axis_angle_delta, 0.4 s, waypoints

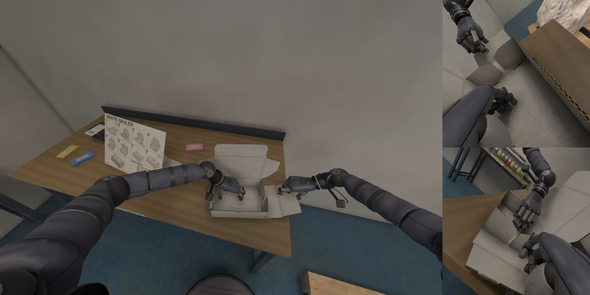R 499 -258 844, 1 29 -96, 1 96 29, 30, tips 16 16 107, 16 78 108, 6 44 74, -10 40 66, -21 39 59. L 483 -2 816, 1 0 -100, -7 100 0, 79, tips 15 2 124, 21 -95 124, 4 -89 123, -13 -94 122, -27 -95 107. Base. Head 6 43. Camera 128 8 1481, 72 7 -69, 10 -100 0

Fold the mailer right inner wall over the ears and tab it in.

right position: 0.0 3.5 5.5; rotation: 1.00 0.00 -0.01 11.4; gripper: 2.9; thumb: -0.1 0.1 -0.1; index: 0.0 0.0 0.0; middle: 0.0 0.0 0.1; ring: 0.0 0.0 0.0; little: -0.1 0.0 0.0
left position: -0.2 0.6 -1.9; rotation: 0.95 0.32 -0.03 2.9; gripper: 7.7; thumb: 0.0 -0.2 0.0; index: 0.1 0.3 0.1; middle: -0.1 -0.3 0.2; ring: 0.0 0.0 0.0; little: 0.0 0.0 0.0
base: 0.0 0.0 0.0
